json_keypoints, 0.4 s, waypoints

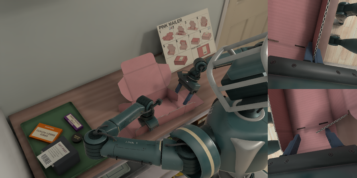R 438 -127 43, 3 46 -89, 100 -7 0, 72. L 380 118 21, 4 -22 -97, -100 6 -6, 3. Base. Camera -245 635 1021, 61 -41 -68, -56 -83 0
{"right": {"points": [434.0, -182.6, 149.7, 392.3, -123.6, 43.4, 483.9, -130.4, 43.4]}, "left": {"points": [374.6, 144.3, 137.5, 368.3, 118.2, 20.0, 390.8, 116.9, 21.3]}, "base": [0.0, 0.0, 0.000]}

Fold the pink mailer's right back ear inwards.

{"right": {"points": [442.7, -126.1, 148.2, 400.0, -67.3, 42.3, 491.5, -73.6, 41.6]}, "left": {"points": [375.3, 147.1, 121.8, 368.7, 121.3, 4.4, 388.8, 120.4, 5.2]}}
